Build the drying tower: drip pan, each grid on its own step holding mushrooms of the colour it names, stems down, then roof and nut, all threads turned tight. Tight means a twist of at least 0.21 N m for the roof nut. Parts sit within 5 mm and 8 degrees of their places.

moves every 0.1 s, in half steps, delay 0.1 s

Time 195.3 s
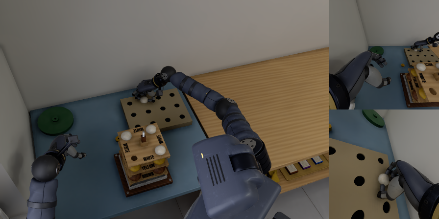C550 R495793509500600500402500519019t517522607i517570607m506544565r490541557l479540552e581743458 L444732397547581535560500420040t515481624i524426626m506426625r490460566l479461560e436740293

R499456497
R500444493
R501438484500498500500r500502499
R500440462500494500500e522478509
R498442442500490500500e528480508
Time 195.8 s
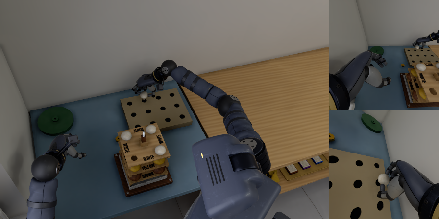C550 R494780506500600500402500518020t517523607i517570607m506545563r490543556l478541551e585738460 L443732397547581535560500420040t515481624i524426626m506426625r490460566l479461560e436740293

R496446422498486499500e527482505
R498446409498484499500e527486502
R496446404500482500500
R496448404498482499500
R495448405498482499500
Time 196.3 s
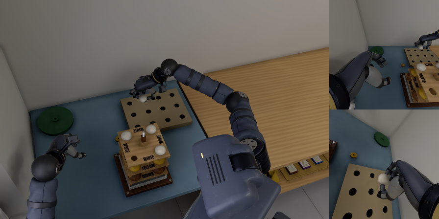C550 R493765483500600501400500503020t517523607i517570607m506545563r490543556l478541551e591734461 L444732397547581535559500420040t515481624i524426626m506426625r490460566l479461560e436740293

R495448405497482501500
R496446404497482501500
R496446404498484499500
R495446402500484500500
R494448404500482500500
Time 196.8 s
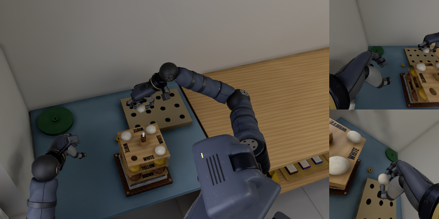C550 R492750457500600500401500488020t517523607i517570607m506545563r490543556l478541551e588732462 L444732397547581535559500420040t515481624i524426626m506426625r490460566l479461560e436740293

R495448405498482499500
R496448404498482499500
R496446404498482499500e453478504
R496448404498484499500
R497458406500484500500
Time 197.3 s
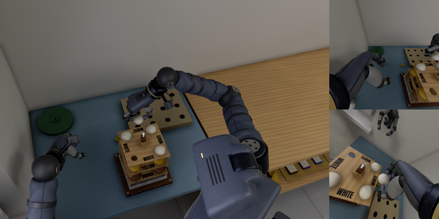C550 R491736430500600500404500471020t517523607i517570607m506545563r490543556l478541551e576727463 L444732397547581535559500420040t515481624i524426626m506426625r490460566l479461560e436740293

R496470408499482502500
R496496412497482501500
R497524421498484499500
R498544435500486500500
R498550450500490500500
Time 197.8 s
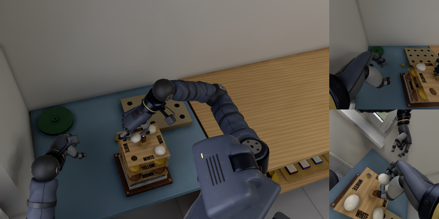C550 R490734407500600500410500456020t517523607i517570607m506545563r490543556l478541551e564728460 L443732397547581535560500420040t515481624i524426626m506426625r490460566l479461560e436740293

R499542471500494500500
R500532488
R500520496
R501512498
hold
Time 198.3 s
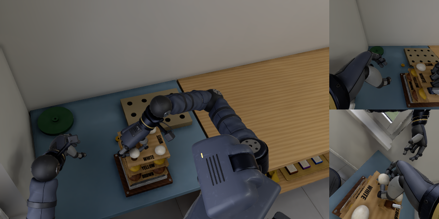C550 R490744401500600500412500453020t517523607i517570607m506545563r490543556l478541551e564733459 L444732397547581535559500420040t515481624i524426626m506426625r490460566l479461560e436740293

hold
hold
R500510500
R500520500
R500524500498500499500
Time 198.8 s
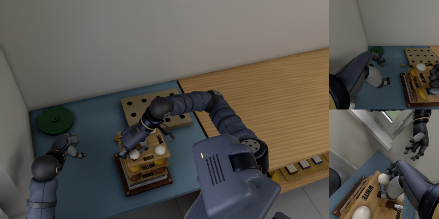C550 R490746401500600500412500453020t517523607i517570607m506545563r490543556l478541551e565734459 L443732397547581535560500420040t515481624i524426626m506426625r490460566l479461560e436740293

R499522502
R499516502
R500512500
hold
hold
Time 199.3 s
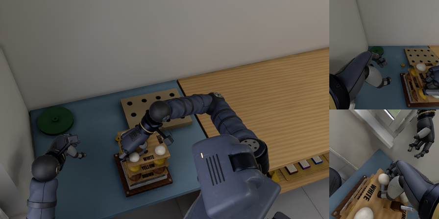C550 R490750401501600499412500453020t517523607i517570607m506545563r490543556l478541551e566736459 L443732397547581535560500420040t515481624i524426626m506426625r490460566l479461560e436740293

hold
R500496500t500503499i501496499
R500492500t499500500i500499500
R500488500t500498500i500501500
R501488498t500497500i500502499
R501488498t499496500i500503499
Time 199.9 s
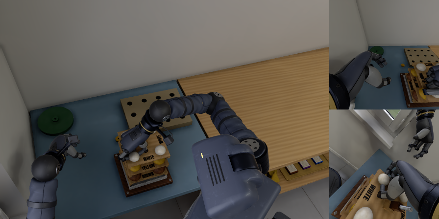C550 R490748401500600500412500453022t517521607i517571608m506545563r490543556l478541551e565735459 L443732397547581535560500420040t515481624i524426626m506426625r490460566l479461560e436740293

R500484500t499492503i499508502m500499503r500499502l500499502
R502472501t498493504i498509505m500499506r500500504l500499504
R502462501t499495503m500500506r500499504l500499503
R500454507m500500506r500497504l501499505
R499452516m500500505r500498504
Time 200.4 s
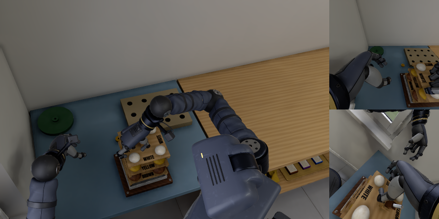C550 R490741401500600499412500453036t515512611i515581612m506544569r490542560l478540555e563731459 L444732397547581535560500420040t515481624i524426626m506426625r490460566l479461560e436740293

R502462534m500500504r500499505l501499504
R503476556l500500502
R504486578l500500501
R505494590m500500501
R502498603t493499500
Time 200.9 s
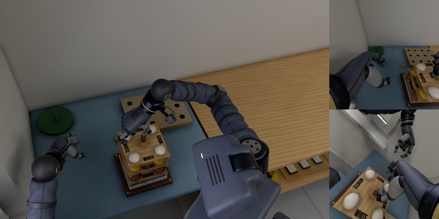C550 R491733414501600499412500453037t523511611i515582612m506544574r490540566l479539559e570728462 L444732396547581535560500420040t515481624i524426626m506426625r490460566l479461560e436740293

R502502603
R503506594
R505512583
R505522567
R504530554
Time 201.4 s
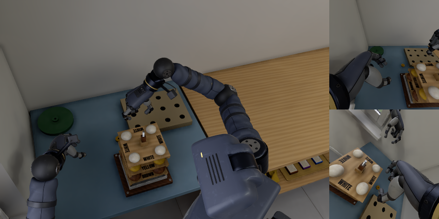C550 R492735440500600499412500453036t515512611i515582612m506544574r490540566l479539559e579729463 L444732397547581535560500420040t515481624i524426626m506426625r490460566l479461560e436740293

R500530538
R499522521
R500510507
hold
R501500498
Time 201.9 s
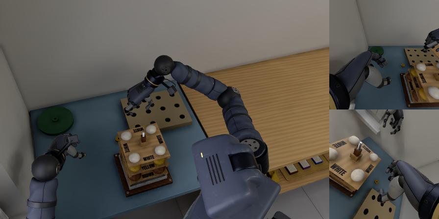C550 R492741447501600499412500453036t515512611i515582612m506544574r490540566l479539559e581730462 L443732397547581535560500420040t515481624i524426626m506426625r490460566l479461560e436740293

hold
hold
B501500493
B501500482
B502500469
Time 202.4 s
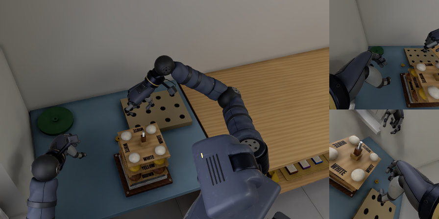C550 R493741448501600500411500454036t515512611i515582612m506544574r490540566l479539559e584730462 L444732398548581535558500419040t515481624i524426626m506426625r490460566l479461560e435740296

R503500502 L505500503 B503500457
R505500503 L504500505 B505500446
B505500438
B505500432
B506500428
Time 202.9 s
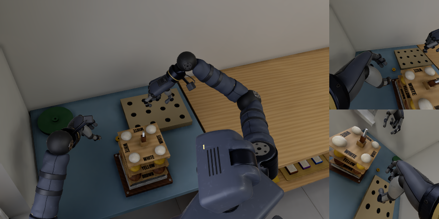C550 R517741461501600499404500472036t515512611i515582612m506544574r490540566l479539559e610730456 L459732422554581525542500409040t515481624i524426626m506426625r490460566l479461560e430740326

R503500499 L503498499 B506500425
B506500425
B505500428
B505500433
B505500439
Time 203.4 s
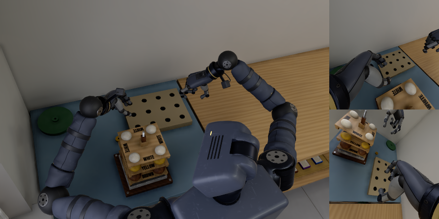C550 R554741471500600499400500500036t515512611i515582612m506544574r490540566l479539559e642730440 L487732449558581509515500401040t515481624i524426626m506426625r490460566l479461560e433740364

B504500448
L498500499 B503500459
R497498498 B503500471
B502500483
R496500500 L495500497
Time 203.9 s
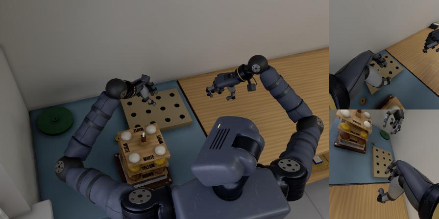C550 R576741471500600499401500516036t515512611i515582612m506544574r490540566l479539559e656730429 L507732461559581499499500400040t515481624i524426626m506426625r490460566l479461560e438740384

R496500500
hold
hold
hold
hold
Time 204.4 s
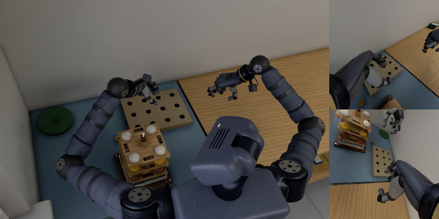C550 R576741471500600499401500516036t515512611i515582612m506544574r490540566l479539559e655730429 L507732461559581499498500400040t515481624i524426626m506426625r490460566l479461560e438740383

Lt500502501i500497501m500502499
Lt500510502i498487502m499515491
Lt500521501i496477500m499525475
Lt500525499i494477498m500526460
Lt500520497i494483496m502513463
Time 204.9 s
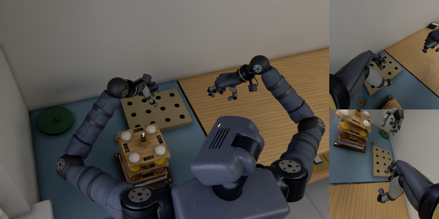C550 R576741471500600499401500516036t515512611i515582612m506544574r490540566l479539559e655730429 L507732461559581499498500400054t515497626i521407627m504448606r490460566l479461560e438740383

Lm501505481
Li498496499m500502493
Lm500500496
Lt500501500
hold
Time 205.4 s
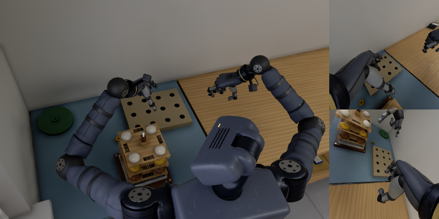C550 R576741471500600499401500516036t515512611i515582612m506544574r490540566l479539559e655730429 L507732461559581499498500400071t515512623i516394624m506457575r490460566l479461560e438740383

hold
L490504501499498502500t500493502i500502501
L478510501500496504500t500488502i499510502
L456520503499490506500t500489501i500511502
L437530506496486510500t500490498i500511500
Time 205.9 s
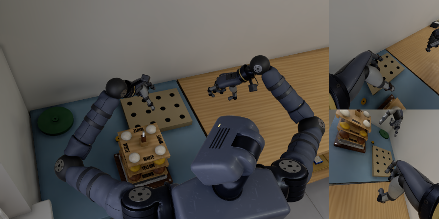C550 R576741471500600499401500516036t515512611i515582612m506544574r490540566l479539559e655730429 L501735461557582501502500400056t515501625i515406627m506456575r490460566l479461560e436740381

L422538508495484511500t500492494
L412544509493482512500t500490488i500502497
L408544508492480514500t500489484i499507487
L409544510493480515500t501489487i501512482
L409544510495480516500t500494493i501510485
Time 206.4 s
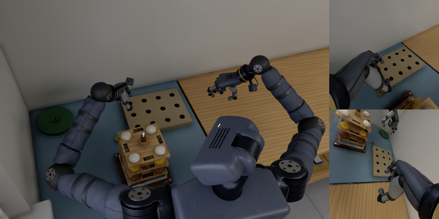C550 R576741471500600499401500516036t515512611i515582612m506544574r490540566l479539559e655730429 L477746464546589505520495402032t516484608i515420614m506456574r490460566l479461560e431739372

L408544511495480516500t500497498i501503493
L408544511493480515500t500499500i500499500
L409546510493480515500t500496500i500502500m500500499r500500499l500500499
L409546510493480515500t500499500m500500499r500500499l501500500
L411544511493478515500t500497500i500504499l500500499
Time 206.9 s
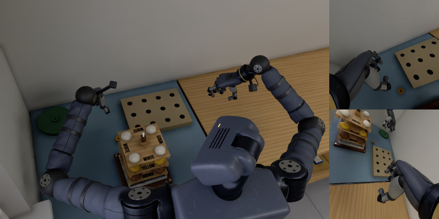C550 R576741471500600499401500516036t515512611i515582612m506544574r490540566l479539559e655730429 L451759467533594506539493408024t516480606i516424608m506456574r490460566l479461559e428739367

L408544511495478516500t500501500i500501500m500500501r500500501l500500501
L408544511495480516500
L409546510493480515500e500494504
L411544511493480515500
L410544512495480516500
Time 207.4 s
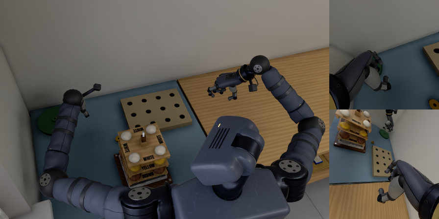C550 R576741471500600499401500516036t515512611i515582612m506544574r490540566l479539559e655730429 L426772470518598505557494418025t516480606i516426608m506456575r490460567l479461560e428739368

L410544512495480516500
L410544512495480516500
L413544512493480515500
L420542511494482513500
L432534512497484512500
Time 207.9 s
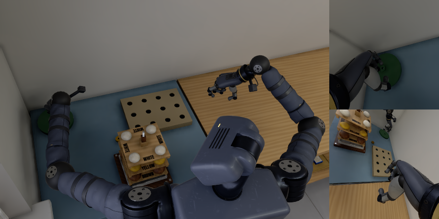C550 R576741471500600499401500516036t515512611i515582612m506544574r490540566l479539559e655730429 L401784473505600501571497430025t516480606i516426608m506456575r490460567l479461560e433739376

L453524508498488511500
L474512505499494506500
L487506502500498504500
hold
hold
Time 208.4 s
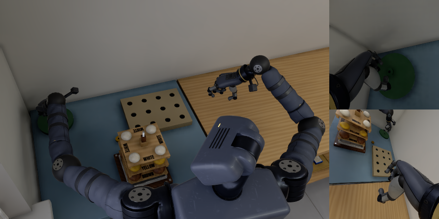C550 R576741471500600499401500516036t515512611i515582612m506544574r490540566l479539559e655730429 L393788474500600500575500434025t516480606i516426608m506456575r490460567l479461560e436739381

L502498501
hold
hold
hold
L502498501
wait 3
L500508500
L500518500
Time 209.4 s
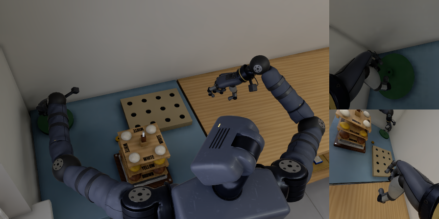C550 R576741471500600499401500516036t515512611i515582612m506544574r490540566l479539559e655730429 L393788474500600500575500434025t516480606i516426608m506456575r490460567l479461560e436739381

L500530500
L501536498
L501532498
L500522500
L500514500
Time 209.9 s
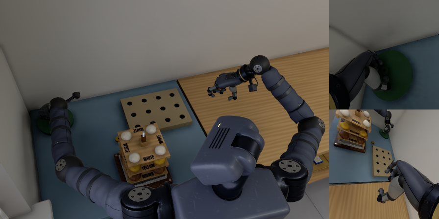C550 R576741471500600499401500516036t515512611i515582612m506544574r490540566l479539559e655730429 L393796474500600500575500434025t516480606i516426608m506456575r490460567l479461560e438742382

L500510500
hold
hold
Lt501497500i501504501
Lt501489500i501511501
Li501511501
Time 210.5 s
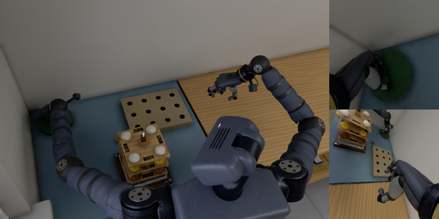C550 R576741471500600499401500516036t515512611i515582612m506544574r490540566l479539559e655730429 L393797475499600500575501434022t517479606i517428607m506456575r490460567l479461560e438742382

Lt501491500i501505500
Lt500502500
Lt500503498i501503498m500500499r500500499l500500499
Lt500500498i501508497m500500497r500500497l501500497
Lt500495498i501509497
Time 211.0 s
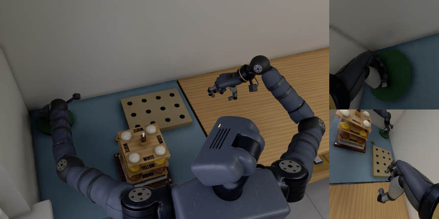C550 R576741471500600499401500516036t515512611i515582612m506544574r490540566l479539559e655730429 L393797475500600500575500434014t517474606i518436607m506456574r490460566l479461560e438742382

Li501507498m500500497r500500497l501500497
Lt501492497i501509497m500500497r500500497l501500497
Lt501492497i501510496m500500497r500500497
Lm500500497r500500497l500500498
Lm500500497r500500497l500500498
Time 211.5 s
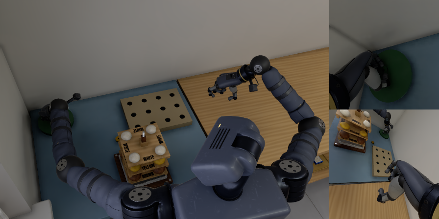C550 R576741471500600499401500516036t515512611i515582612m506544574r490540566l479539559e655730429 L393797475500600500575501434012t517473607i518436608m506456569r490460561l480461555e438742382

hold
L498498499m500500497r500499497l500499498
L498492499
L500478500
L506462499i502511495m500499498r499499499l500499499
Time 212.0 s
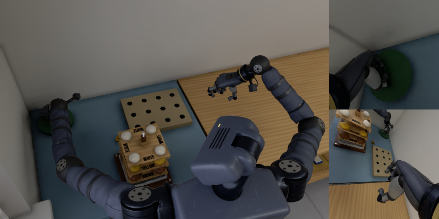C550 R576741472500600499401500516036t515512611i515582612m506544574r490540566l479539559e655730429 L393796474500600500575500434012t518472607i518436608m506456565r491459557l479460552e437741381

L519450496500506500500
L533442492500512500500e474484470
L552438488500520500500r500498499l500499499
L570434482499526497500
L581432480499530497500
